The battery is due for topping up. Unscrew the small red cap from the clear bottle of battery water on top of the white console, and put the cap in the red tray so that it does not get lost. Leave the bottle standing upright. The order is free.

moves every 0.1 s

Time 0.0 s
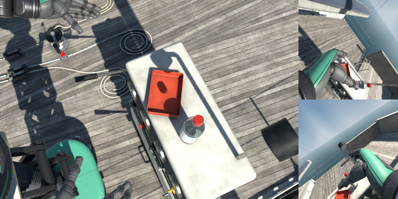C569 R478631260548531582587485454096t515488623i521606624m504606625r487607622l472604602e417652156 L457655372585532458470464412096t515512623i521394624m504394625r487393622l472396602e347684395

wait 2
Li501500500r500511501l500502501
Li502500500m501500500r500542494l502524507
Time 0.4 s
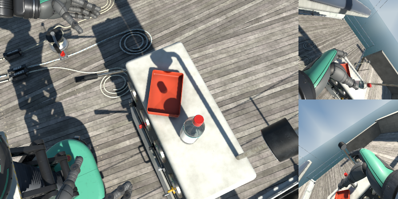C569 R478631260548531582587485454096t515488623i521606624m504606625r487607622l472604602e417652156 L457655372585532458470464412096t515512623i521394624m504394625r487395622l472396602e347684395

Lm502500500r502564467l506554496
Lr503552448l507562468
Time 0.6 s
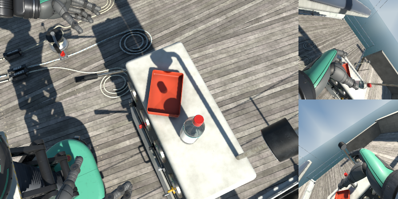C569 R478631260548531582587485454096t515488623i521606624m504606625r487607622l472604602e417652156 L457655372585532458470464412096t515512623i523395624m505394625r488435615l474421609e347684395

Li501500500r502524454l504539454
Lr501504475l502512462
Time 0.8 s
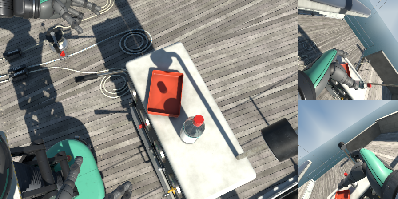C569 R478631260548531582587485454096t515488623i521606624m504606625r487607622l472604602e417652156 L457655372585532458470464412096t515512623i523394624m506394625r490460575l478462578e347684395

Ll500499483
Li500502501r500500496l501500495
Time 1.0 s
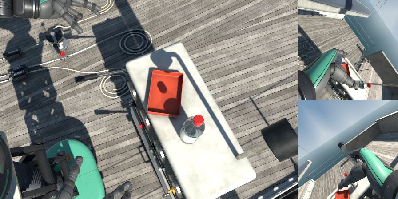C569 R478631260548531582587485454096t515488623i521606624m504606625r487607622l472604602e417652156 L457655372585532458470464412096t515512623i524395624m506394625r490460568l478461562e347684395

R504504501500496500500 L503501498501501500500t500494501i500509501m500506500l500500498
R511511503500490501500 L509503495502503500500t500489501i500514501m500512500
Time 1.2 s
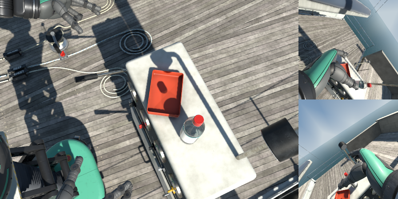C569 R478632261546531583589485456096t515488623i521606624m504606625r487607622l472604602e418655155 L457655372585532458470465412096t515511623i524398625m506395625r490460566l479461561e347684395

R520520504499484501500 L517505492503505500500t500488501i500512500m500512500l500500499
R528528506499479501500 L523508489504507501500t500487500i500510499m500512500
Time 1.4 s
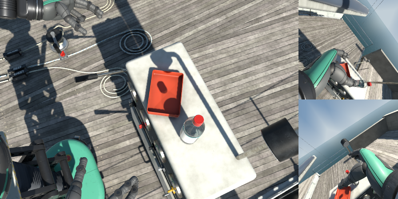C569 R481636262536532587593486467096t515488623i521606624m504606625r487607622l472604602e425667156 L460656370583533455466467412081t515502624i524408626m506404625r490460566l478461560e350685395

R530533508499476501500e526575518 L525510486504508501500t500487500i500511500m500512500
R528536508498476501500 L523510485505509500500t500488500i500505500m500512500
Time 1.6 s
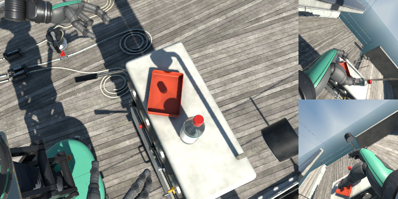C569 R486642263524533591597486480096t515488623i521606624m504606625r487607622l472604602e431684160 L465658367581535453462468413072t515497624i523412625m506409625r490460566l478461560e356687394

R526537507498477501500 L520510485506510500500t500494500i500506500m500505500
R525536507498478501500 L520509486506510500500t500496500m501505500
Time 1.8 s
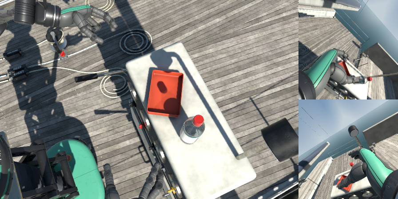C569 R493652266502535594599488502096t515488623i521606624m504606625r487607622l472604602e432692162 L471661363576538447455473415057t515489624i523417625m506417625r490460566l478461560e360689393

R528536507497479501500e513516516 L522508486506511501500t500493500i500505500l501500499
R532538507496480500500e520521525 L524509486506511501500t500499500i500501500l501500500
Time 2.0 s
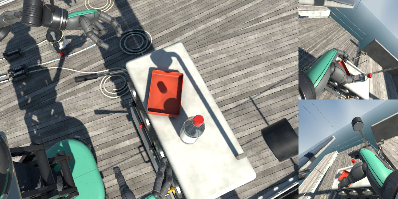C569 R498660267487537592598489518096t515488623i521606624m504606625r487607622l472604602e435695165 L475663360571541443448477418053t515487624i523420625m507419625r490460566l479461560e364690392

R533540509496482500500e523524532 L524509486507511500500t500494500i500504500m500504499l500500499
R533542510496484500500 L523509487507512500500t500502500i500499500m499500500l500500501
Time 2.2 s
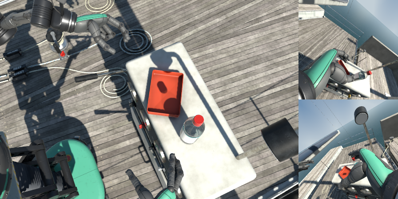C569 R505669269474539588594490532096t515488623i521606624m504606625r487607622l472604602e440701172 L480665356566544439441481422050t515485624i523421625m507420625r490460566l479461559e369690390

R532542510496487500500 L522507487507512501500m500499500
R532542510496491500500 L521507487506511501500
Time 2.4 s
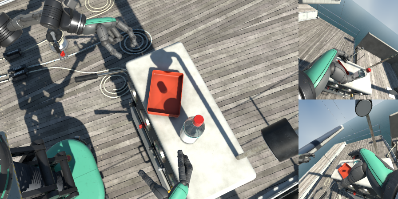C569 R512678271464541584590492542096t515488623i521606624m504606625r487607622l472604602e445704180 L485667353560548436434484427050t515485624i523421625m506420625r490460566l479461560e373691389

R531543511496495500500 L521507487506511500500
R531543511496499501500 L521507487507512500500
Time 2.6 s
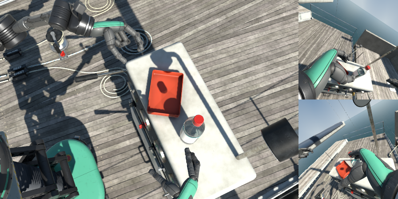C569 R517686272461543581588493546096t515488623i521606624m504606625r487607622l472604602e448706187 L488669351555551434429486430052t515486624i523420625m507420625r490460566l479461560e378691387

R531543511496503501500 L521507487507512500500
R530544512496508501500 L521507487506511501500
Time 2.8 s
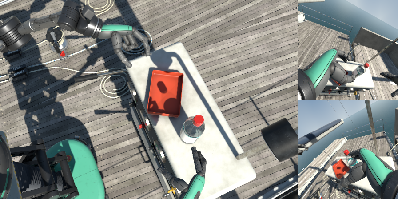C569 R525698276460545580588495546096t515488623i521606624m504606625r487607622l472604602e451707192 L494671347547555431422491438052t515486624i523420625m507419625r490460566l479461560e383690384

R528544514496513501500 L521508487506511501500
R526543515496517501500 L521508486507511500500
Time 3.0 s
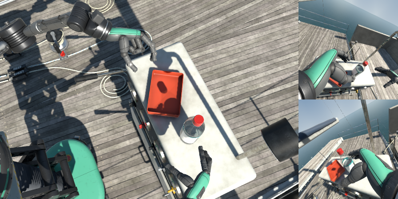C569 R532707279466547582592498539096t515488623i521606624m504606625r487607622l472604602e451709196 L498673344541559430417492445052t515487624i523420625m507419625r490460566l479461560e387689382

R524542516496522501500 L520508486507511500500
R521539517497525501500 L520508486507511500500
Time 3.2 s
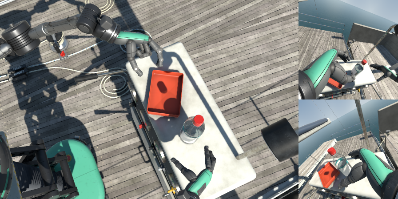C569 R536715282475549584596499529096t515488623i521606624m504606625r487607622l472604602e450711197 L502674342536562430413495450052t515487624i523420625m507419625r490460566l479461560e392688378

R515530515499523500500 L518508487506510500500
R509520512500519500500 L513506490504508500500
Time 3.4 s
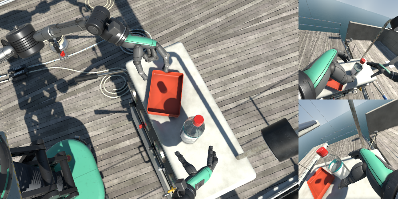C569 R541723285489550586599501512096t515488623i521606624m504606625r487607622l472604602e449713198 L506676339530566431409497458052t515487624i523420625m507419625r490460566l479461560e397687375

R504510508501512499500 L507503494503504500500
L502501498501501500500
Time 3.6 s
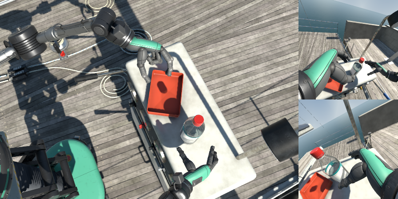C569 R543727288501550587600500499096t515488623i521606624m504606625r487607622l472604602e449715198 L509678336526568431407498463052t515487624i523420625m507419625r490460566l479461560e399686373

R500500500500501500500
hold
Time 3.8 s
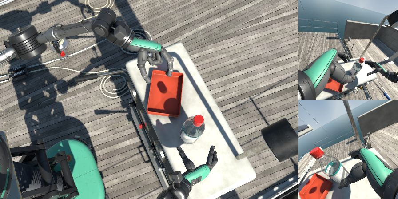C569 R543727288502550587600500498096t515488623i521606624m504606625r487607622l472604602e448715199 L509678336526568431407498463052t515487624i523420625m507419625r490460566l479461560e399686373

hold
R500503506
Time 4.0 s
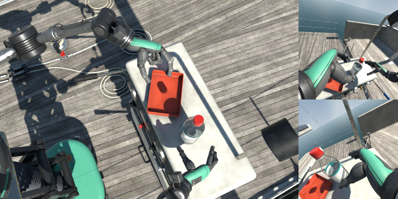C569 R543727288502550587600500498096t515488623i521606624m504606625r487607622l472604602e448715199 L509678336526568431407498463052t515487624i523420625m507419625r490460566l479461560e399686373

R501508515
R501513523
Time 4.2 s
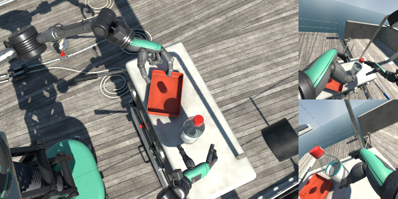C569 R544729291502550587600500498096t515488623i521606624m504606625r487607622l472604602e449715201 L509678336526568431407498463052t515487624i523420625m507419625r490460566l479461560e399686373

R501516529
R501516531t500505501i500495501m500495500r500495500l500497502e502507528
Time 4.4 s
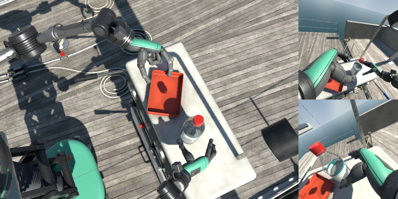C569 R544732297502550587600500498096t515488623i521606624m504606625r487607622l472604602e450716206 L509678336526568431407498463052t515487624i523420625m507419625r490460566l479461560e399686373

R500517531 Le499497502
R500516527t500504501i500495501m500495500r500495500l500497502
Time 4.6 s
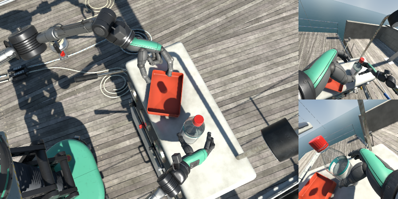C569 R544736304501550587600500498095t515492624i521601625m504603625r488603622l472602603e450718213 L509678336526568431407498463052t515487624i523420625m507419625r490460566l479461560e398686374

R500511521t500506500i500494500m500495500r500495500l500496502
R500507514t500506500m500495500r500495500
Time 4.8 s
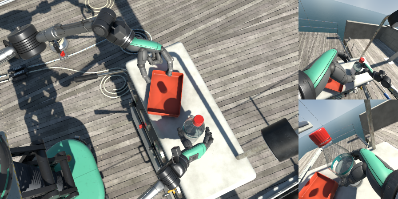C569 R544739309501550587600500498091t515494624i521599626m504600625r488600622l472601604e451718217 L509678337526568431407498463052t515487624i523420625m507419625r490460566l479461560e398686374

R500504508i500496500m500495500r500495500l500497502
R500502503t500505500i500495500m500495500r500495500
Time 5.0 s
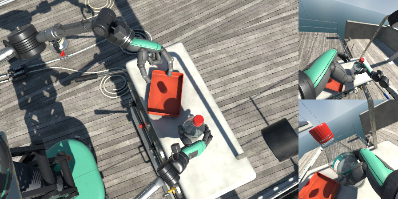C569 R544740311502550587600500498083t515498624i521595625m504597625r488597622l472598605e451718219 L509678336526568431407498463052t515487624i523420625m507419625r490460566l479461560e398686374

R500501501t500506500i500495500m500495500r500495500l500498501
Rt500502500m500495500r500495500l501495502
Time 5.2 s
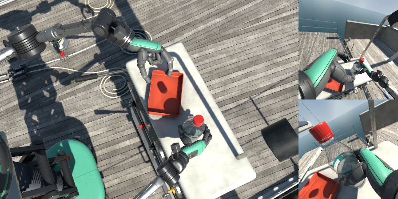C569 R544740311502550587600500498078t515500624i521592625m504594625r488594622l472596607e451718219 L509678336526568431407498463052t515487624i523420625m507419625r490460566l479461560e398686374

Ri500495500m500495500r500495500l500495502
Ri500495500m500495500r500495500
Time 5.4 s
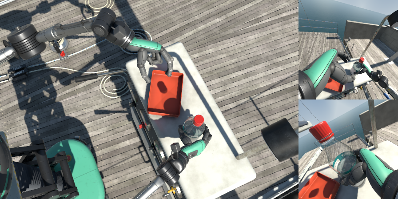C569 R544741311502550587600500498075t516501624i521590625m504591625r488591622l472593608e451718219 L508678336526568431407498463052t515487624i523420625m507419625r490460566l479461560e398686374

Ri500495500m500495500r500495500l500496501
Ri500495500m500495500r500495500l500493501
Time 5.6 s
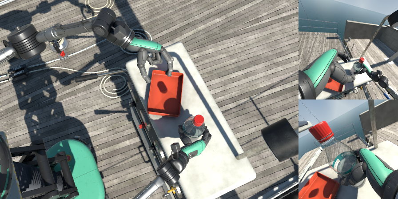C569 R544741311502550587600500498072t516500624i521586625m504588625r488588622l472591609e451718219 L509678336526568431407498463052t515487624i523420625m507419625r490460566l479461560e398686374

Ri500495500m500495500r500495500
Ri500495500m500495500r499500500l500494500
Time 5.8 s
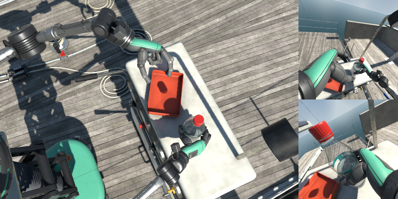C569 R544741311502550587600500498069t516500624i521583625m504585625r488586622l472586609e451718219 L509678336526568431407498463052t515487624i523420625m507419625r490460566l479461560e398686374

Ri500495500m500495500r500501500l500495500
Ri500495500m499500500l500495500
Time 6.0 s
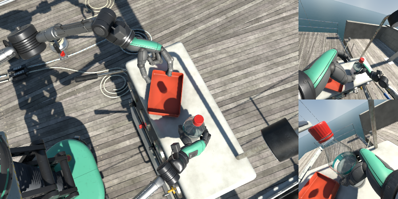C569 R544741311502550587600500498068t516499624i521581625m504584625r487586622l472583609e451718219 L509678336526568431407498463052t515487624i523420625m507419625r490460566l479461560e398686374

Rt500510501i500497500m500499500r500499500
Rt500523500i500492499m500496499r500498500
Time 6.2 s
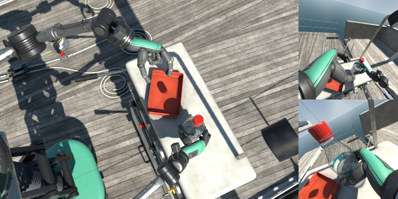C569 R544741311502550587600500498067t515500624i521580626m504583625r487587622l472580609e451718219 L509678336526568431407498463052t515487624i523420625m507419625r490460566l479461560e398686374

Rt501535498i500486498m500491499r500496500
Rt501534497i500483497m500490498r500496500l500498500
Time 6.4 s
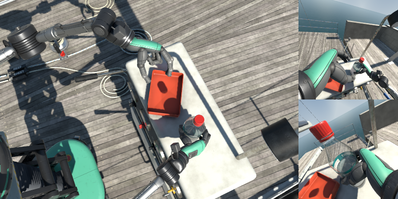C569 R544741311502550587600500498064t516503624i521581625m504583625r487586622l472580609e451718219 L508678336526568431407498463052t515487624i523420625m507419625r490460566l479461560e398686374

R500497500t501533496i499481497m500487498r500495500l500497500 L503501498501501500500
R499493500i499480497l501496500 L507503495502502500500
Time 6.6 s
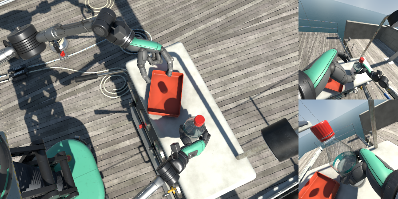C569 R544740311502550587600500498061t516505624i521580625m504583625r487586622l472580609e451718219 L509678336526568431407498463052t515487624i523420625m507419625r490460566l479461560e399686373

R494488501500498500500r501495500 L511505491502504500500
R486484503500495500500l501496500 L515507489503507500500
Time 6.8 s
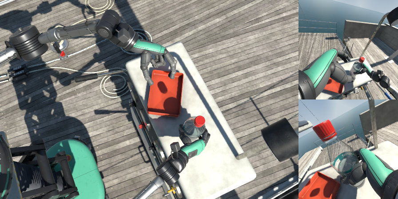C569 R543739312501550586600500499061t516506624i520580625m503582626r487585622l472579609e451718218 L511680335523569432406498466052t515487624i523420625m507419625r490460566l479461560e401685371

R477487505500490500500 L516507487505508501500
R470491507501484499500 L517507486505508501500
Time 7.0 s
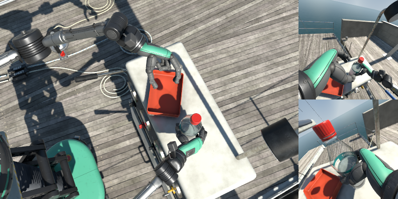C569 R538736313495550586600500506061t516506624i520580626m503582626r487584622l472579609e450718216 L515682332518572433404499472052t515487624i523420625m507419625r490460566l479461560e405683367

R469495508501482499500 L516508486505509500500
R472497507500484500500 L514511486506509500500
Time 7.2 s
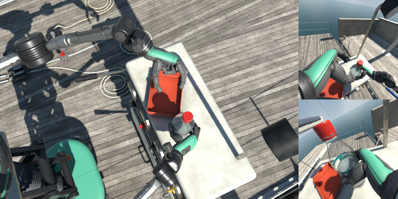C569 R531736315484550585598500519061t516505624i520580626m503582626r488584622l472578609e450718214 L519684329514574434402499479052t515487624i523420625m507419625r490460566l479461560e409680361

R477497506500488500500 L510511488505507500500
R483497504500492500500 L506508491503504500500
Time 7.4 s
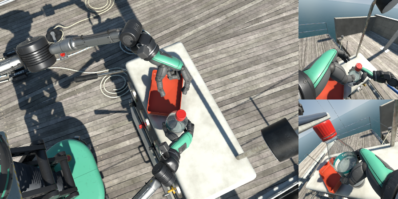C569 R526735316476550583596500528061t516505624i520580626m503582626r488584622l472578609e450718213 L521686326509577437401500485052t515487624i523420625m507419625r490460566l479461560e412678357

R489496502500495500500 L502505494502502500500
Rt500532496r500495499l501496500
